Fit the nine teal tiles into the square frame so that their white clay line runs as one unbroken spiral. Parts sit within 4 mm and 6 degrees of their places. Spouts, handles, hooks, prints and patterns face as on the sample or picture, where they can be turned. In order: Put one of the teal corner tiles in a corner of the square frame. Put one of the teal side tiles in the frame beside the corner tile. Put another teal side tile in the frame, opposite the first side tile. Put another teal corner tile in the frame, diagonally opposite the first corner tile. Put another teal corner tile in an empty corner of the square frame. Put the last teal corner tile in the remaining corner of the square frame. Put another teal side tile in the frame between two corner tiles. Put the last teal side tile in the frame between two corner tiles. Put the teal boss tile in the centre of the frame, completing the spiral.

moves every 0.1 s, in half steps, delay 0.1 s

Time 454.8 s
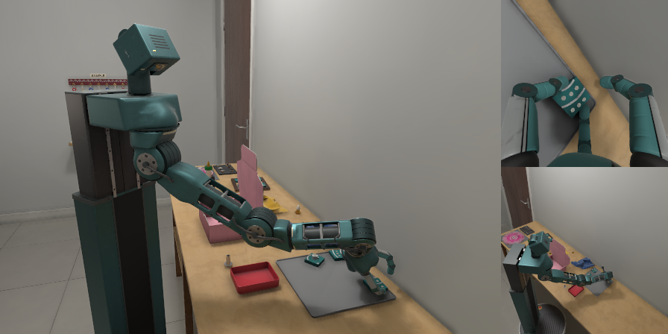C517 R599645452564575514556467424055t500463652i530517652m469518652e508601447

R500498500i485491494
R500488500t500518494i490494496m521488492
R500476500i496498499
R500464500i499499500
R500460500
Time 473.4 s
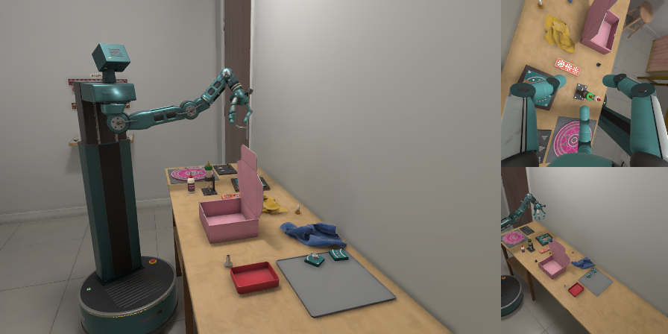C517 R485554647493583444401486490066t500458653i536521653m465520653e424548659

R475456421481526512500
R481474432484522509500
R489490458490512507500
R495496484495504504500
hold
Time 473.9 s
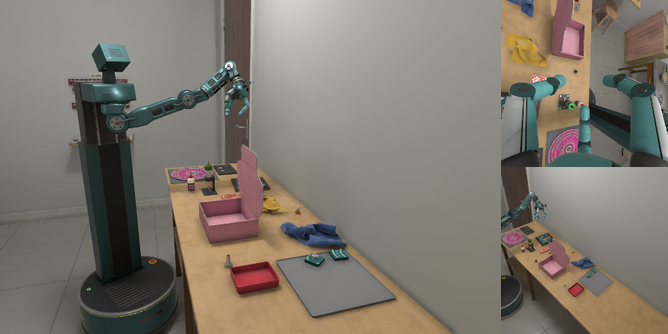C517 R480545630476574437403478511066t500458653i536521653m465520653e423534652

hold
R501500502500500500500
B500500496
B500500487
B500500475
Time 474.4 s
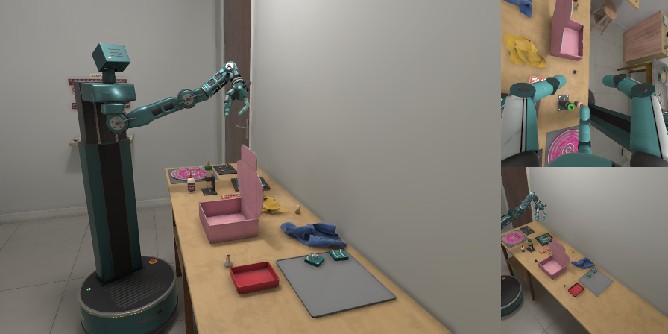C517 R480545629475573437403477512066t500458653i536521653m465520653e423533652

R499500496 B500500463
B500500452
B500500442
B500500435
R499500499 B500500429
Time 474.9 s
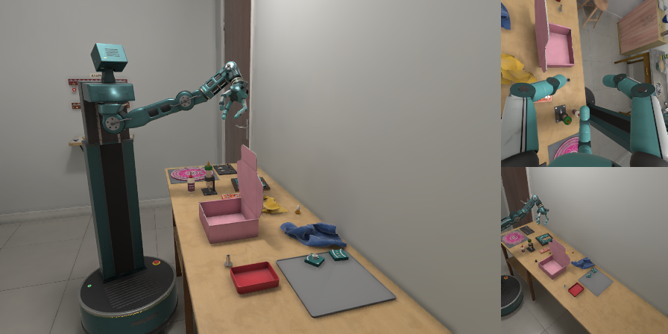C517 R476545605465573442406478527066t500458653i536521653m465520653e424534638

B500500424
R498500499 B500500420
B500500420
B500500421
B501500423
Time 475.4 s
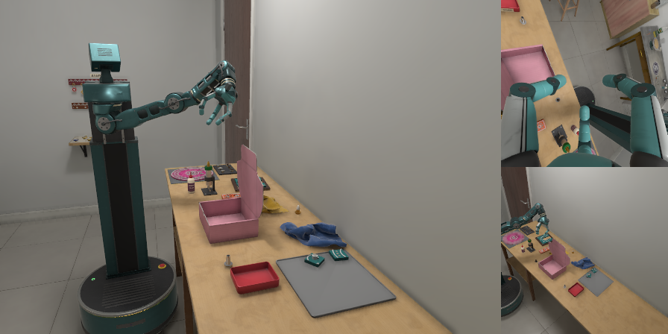C517 R459545565450574454418478552066t500458653i536521653m465520653e419534612

B501500427
B500500434
B500500442
B500500451
B500500462
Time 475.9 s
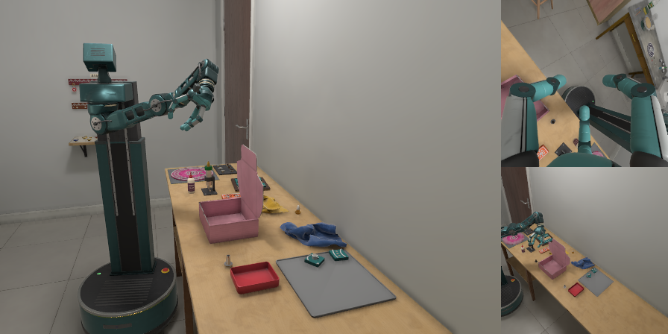C517 R437545536441574467433477571066t500458653i536521653m465520653e409534591

R502500502 B500500473
B500500485
R504500503 B501500496
B505500504
B512500508
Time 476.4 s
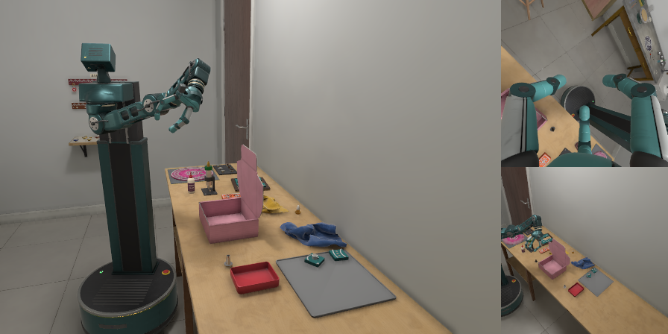C517 R430545529438573471438477575066t500458653i536521653m465520653e404534584

B519500511
B525500515
B530501519
B536501522
R502500502 B542501524
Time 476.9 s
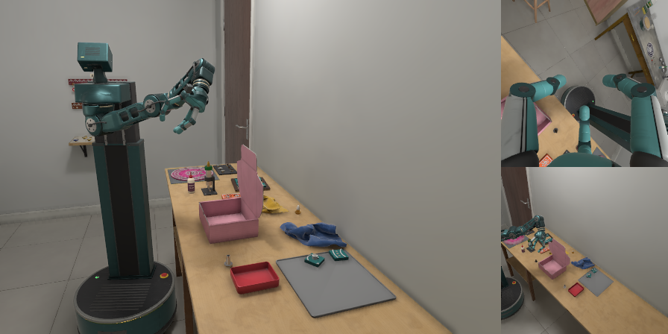C517 R436545523440574468434478572066t500458653i536521653m465520653e407534578

B548501527
B553502532
B557502536
B561502537
R502500501 B565502539
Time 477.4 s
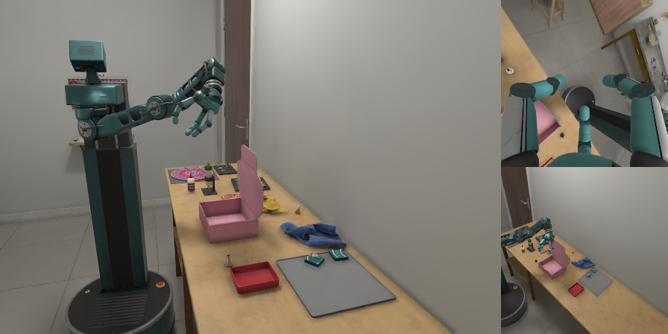C517 R451545509444574461426478564066t500458653i536521653m465520653e416534561

B568503541
B570503544
B572503544
B574503544
B575503546
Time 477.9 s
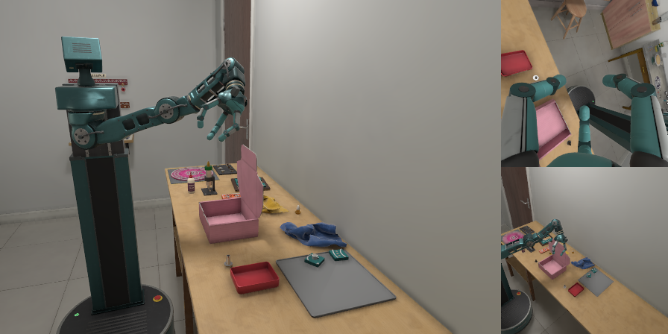C517 R474545493451574453417478551066t500458653i536521653m465520653e430534539

B575504546
B575504546
B574503544
B573503542
B571503543
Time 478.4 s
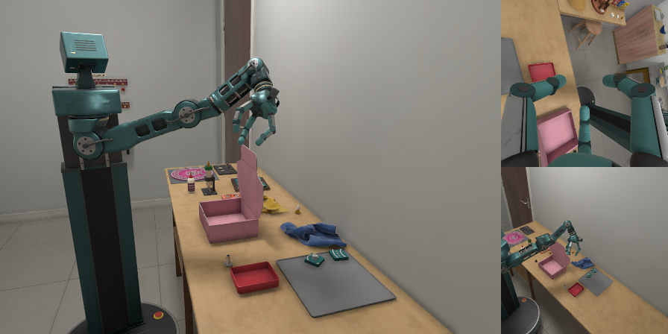C517 R501545480460574445410478536066t500458653i536521653m465520653e450534518

B568503542
B565503540
B562503538
B558503534
B553502531
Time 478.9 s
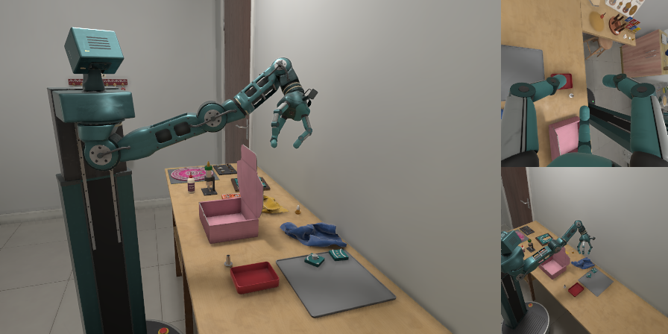C517 R527545473469574440405477522066t500458653i536521653m465520653e471534502

B548502527
B543502525
B538501522
B532501517
R499498498 B526501513
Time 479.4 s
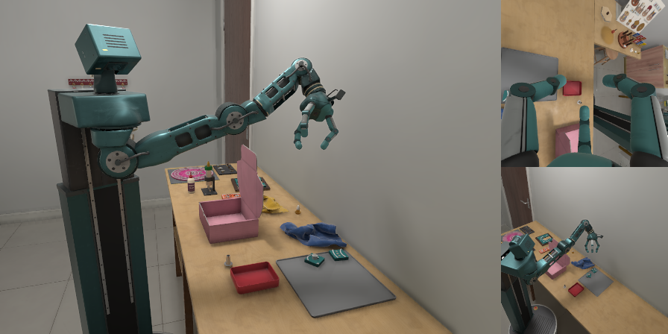C517 R544545470475574437403477512066t500458653i536521653m465520653e487534493

B520501509
B513501505
B507500503
B502500505
B500500514
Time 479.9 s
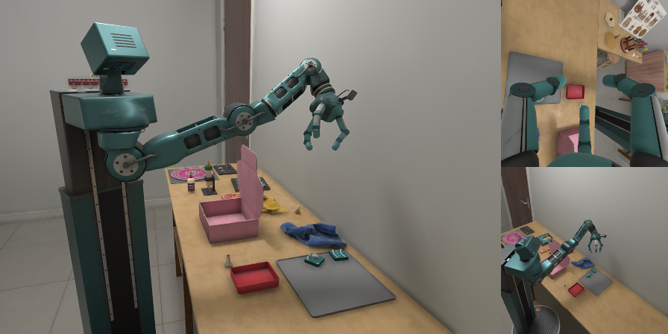C517 R550545468477574436403477510066t500458653i536521653m465520653e493533489

B499500528
R501500504 B500500541
B500500552
R499500503 B500500560
R498500501 B500500568
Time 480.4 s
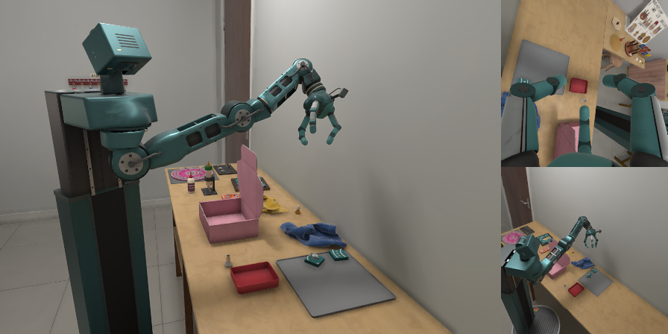C517 R550545488485574434403478497066t500458653i536521653m465520653e491533499

B500500573
R499500503 B500501577
B499501579
B499501578
B499501575
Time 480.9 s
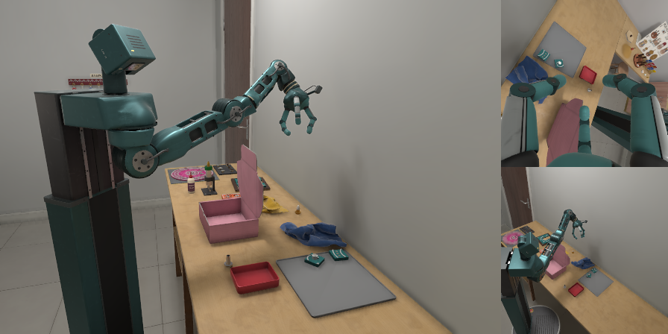C517 R542545528504573432407477471066t500458653i536521653m465520653e482533522

B500501570
B500501564
B499501554
B499501544
R500498496 B499501533
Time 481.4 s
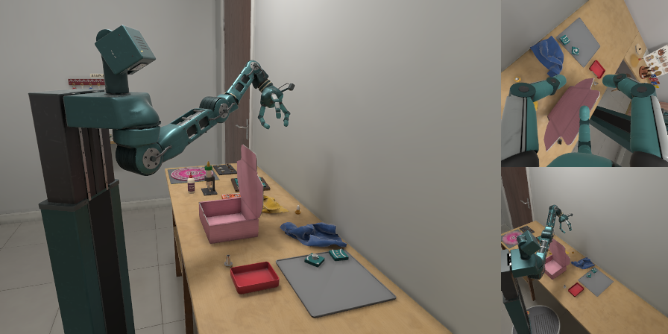C517 R526545560519573435416477450066t500458653i536521653m465520653e469533541

B500501521
hold
R504502496
hold
hold
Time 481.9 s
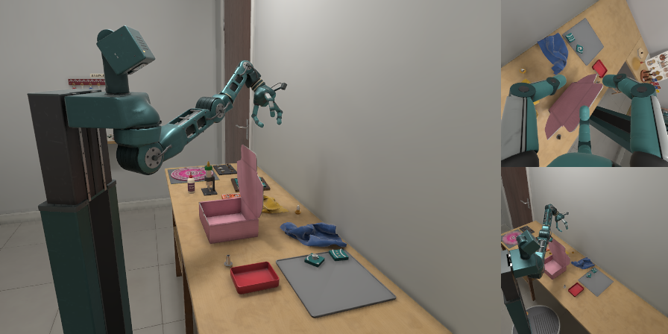C517 R522545566523573436419478445066t500458653i536521653m465520653e465534546

hold
hold
hold
R504500494498500500500 B500500500
R522498473486496499500
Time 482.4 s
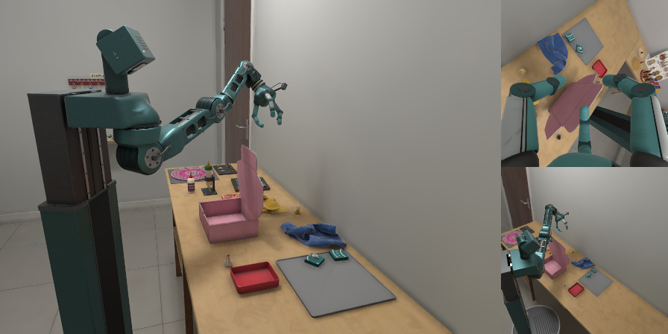C517 R522545565523573436419477446066t500458653i536521653m465520653e465534545

R543496448470494500500
R561494423456494503500
R569492408447494509500
R572494398443496513500
R570494396441498511500
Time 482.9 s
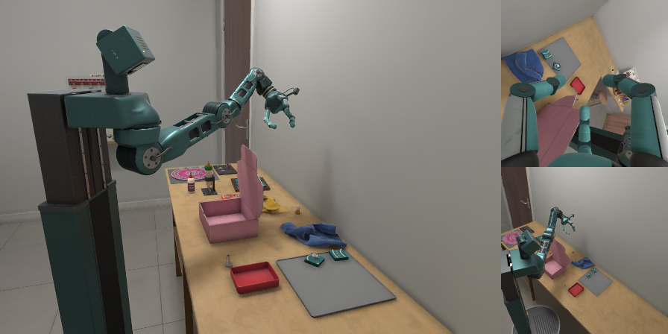C517 R536543547524549416423457453066t500458653i536521653m465520653e471538542

R576492398448498503500
R580492402454498493500
R570488394460506494500
R553490385464514498500
R535492376467524514500
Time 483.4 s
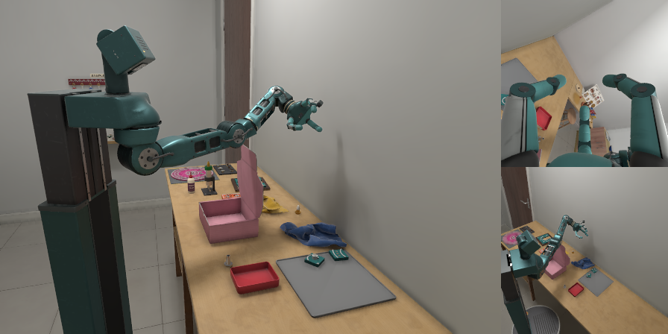C517 R554540519521509403423441478066t500458653i536521653m465520653e484554534

R523500375470530532500
R525504383469524548500
R532512396468514560500
R543520412470502568500
R552528425474492573500
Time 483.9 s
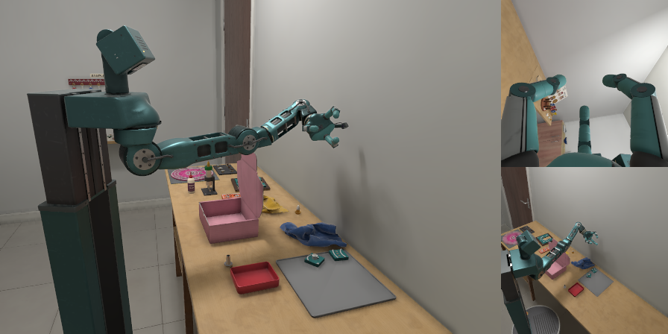C517 R562540489505483402450414512066t500458653i536521653m465520653e495556519

R560546437478484573500
R563560446484480569500
R561578453492478564500
R554596459501476556500
R540610470514480539500
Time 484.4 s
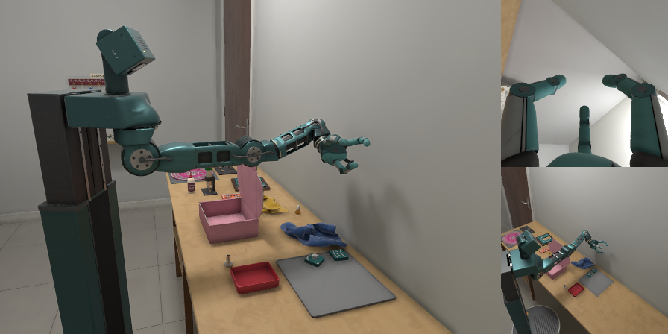C517 R578556473533480408506403523066t500458653i536521653m465520653e500563508

R525620477522484527500
R517620477518488533500
R516616469509486547500
R518602465501478558500
R520588467494470566500
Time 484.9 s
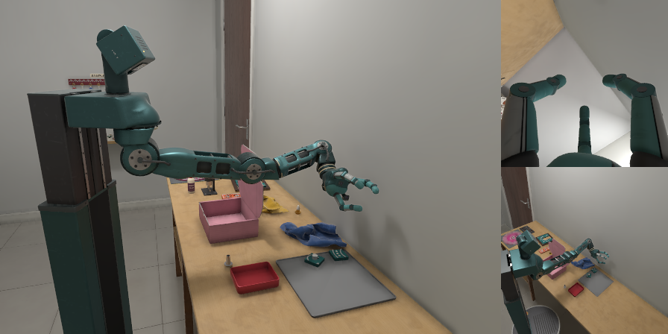C517 R585587466549506413539409515066t500458653i536521653m465520653e501575501

R519574477492464568500
R519564487492458568500
R516560497494454566500
R512556503498454562500
R505556510501452560500
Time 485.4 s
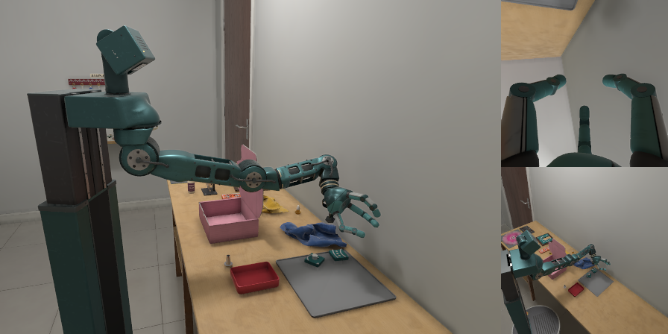C517 R591606462565536433573446542066t500458653i536521653m465520653e502580495

R499554518503448560500
R492554530507446556500
R488554541511444553500
R483556555515442549500
R480556567517440545500
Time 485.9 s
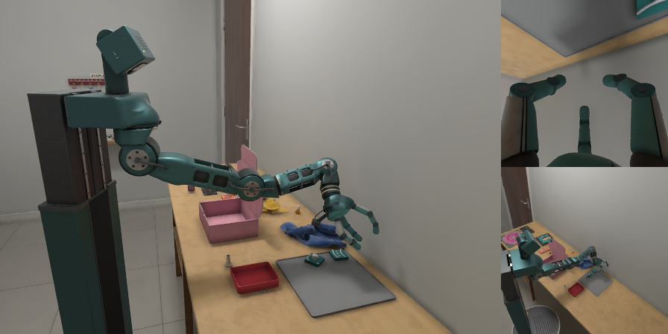C517 R589622471561572468563479575066t500458653i536521653m465520653e501586491

R482554575520444535500
R484554577520450527500
R486544567517462517500
R489536551513474511500
R494524530508486506500
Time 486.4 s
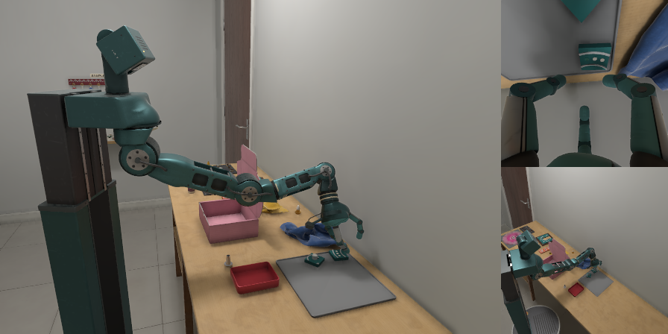C517 R584636490547588505532479592066t500458653i536521653m465520653e499591491

R497514510
hold
R500502500
hold
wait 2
R500512498
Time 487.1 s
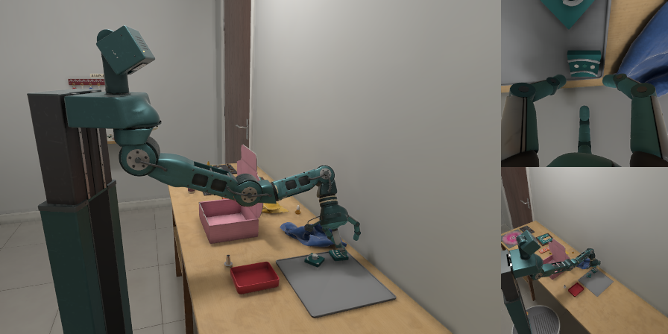C517 R584639493544589508528477593066t500458653i536521653m465520653e499591492

R498524496
R498530496500502498500
R500526496
R500516492
R503504486
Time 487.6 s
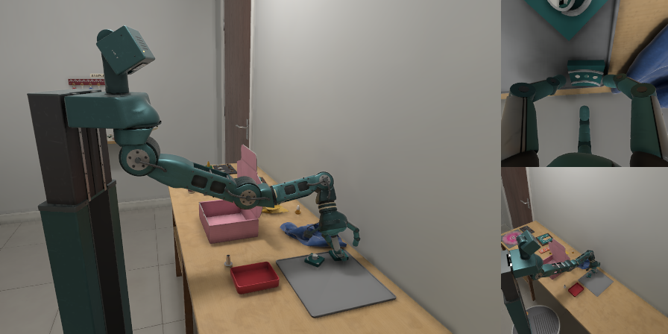C517 R584645492545589508529477593066t500458653i536521653m465520653e498593491

R503500484
R503500484
R501506490
R500510496
hold
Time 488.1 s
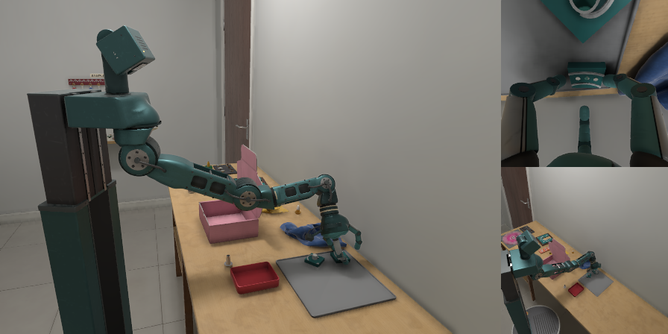C517 R584646489545589508529477593066t500458653i536521653m465520653e498594489

hold
Rt500503500i497499500m503498500
Rt500508500i493496500m505497500
Rt500511500i491495500
Rt500505500i495497500m505497500
Rt500499500i500500499m505497500
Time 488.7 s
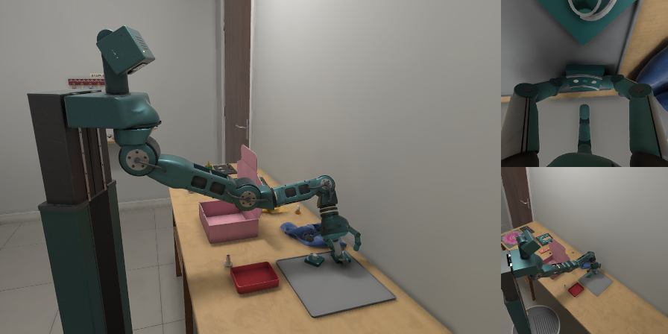C517 R584646489545589508529477593057t500464653i532519653m468518653e498594489

Rt500505499i494497498m504498499
Rt500512497i486492496m511494496
Rt500519494i479488492m517490492
R500498500t500519493i477487491m517490492
R500488500m511494495
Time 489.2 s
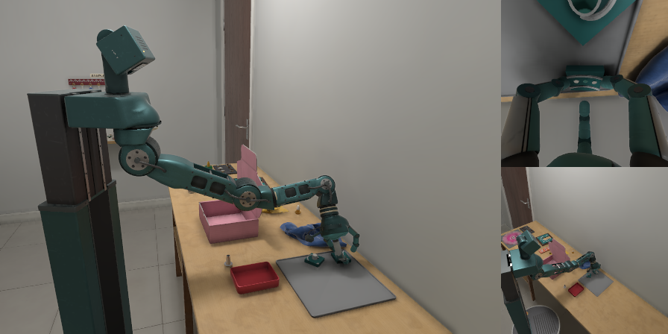C517 R584646489545589508529477593046t500466653i531518653m480512649e498594489

R500476500m504498499
R500464500t500517494
R500458500m499501501
R500472500t500516495i479488492m498501501
R500490500t500515495m498501501
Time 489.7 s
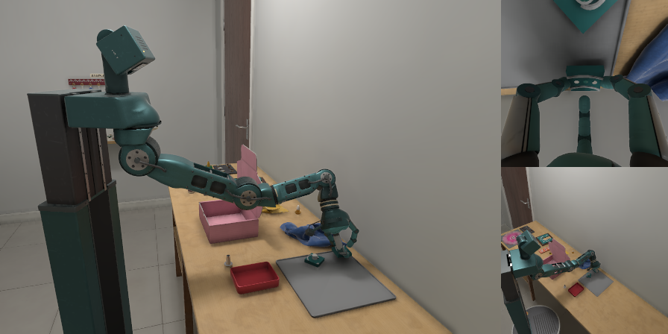C517 R584639489545589508529477593038t500466652i531518653m490506645e499593489

Ri480489493m498501501
R500500500m498501501
hold
R498498500500498500500
R492492496502488496500i479488492m500500499
R486486491506474492500
